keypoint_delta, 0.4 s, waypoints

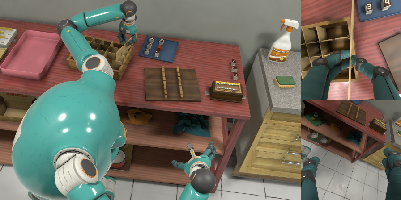R 222 971 680, 5 60 80, 89 -40 24, 126, tips 0 -75 146, 12 74 147, -12 74 147. L -50 1017 1394, -3 97 23, 89 13 -45, 0, tips 0 7 145, 12 -8 146, -12 -7 146. Base. Camera 1998, 5 72 70, 100 -7 0

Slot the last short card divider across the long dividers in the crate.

R500500500 L441515515504500498501502492t500477487i500518491m500519490 B500500500
